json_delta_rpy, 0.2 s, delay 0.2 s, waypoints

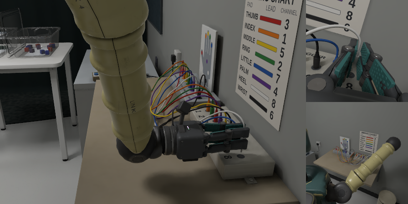R 729 -544 894, 89 -45 0, -45 -89 -1, 10. Base. Camera 242 -920 1219, 52 76 -38, 83 -56 0

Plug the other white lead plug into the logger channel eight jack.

{"arm": {"position": {"x": -0.4, "y": -1.4, "z": -15.1}, "rotation": {"roll": -0.6, "pitch": 0.6, "yaw": 0.3}, "grip": 0.00}}
